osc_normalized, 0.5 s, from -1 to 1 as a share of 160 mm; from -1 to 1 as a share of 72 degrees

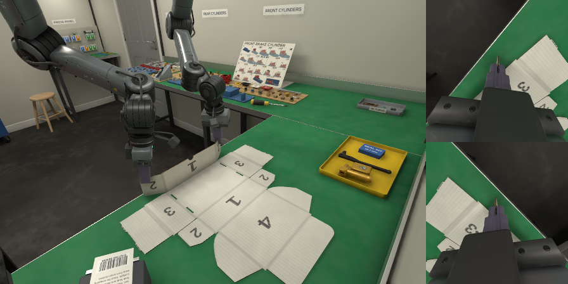R 108 -110 69, -7 -12 -99, -83 57 -1, 2. L 116 201 67, -6 12 -99, 86 51 1, 2. Base. Camera 651 -334 498, -63 59 -50, 71 70 -6

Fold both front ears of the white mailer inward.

[0.203, -0.052, 0.005, 0.002, -0.001, 0.497, 1.00, 0.202, 0.046, 0.006, 0.001, -0.001, -0.495, 0.99, 0.000, 0.000, 0.000]
